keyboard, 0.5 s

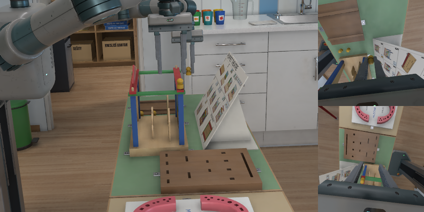R 25 352 1436, 0 100 0, -100 0 -1, 60. L 103 490 1950, 1 96 -27, 100 0 2, 21. Base. Camera 660, -1 31 95, 100 4 0

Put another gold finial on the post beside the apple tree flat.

L> a40 r70 s72 x21
